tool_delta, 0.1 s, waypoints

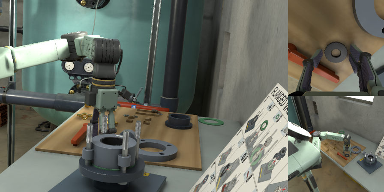R -94 349 1050, 0 100 -1, 50 0 -86, 68. Base. Camera 376, 2 20 98, 100 -8 0

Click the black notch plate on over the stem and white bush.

R500500499500500501480
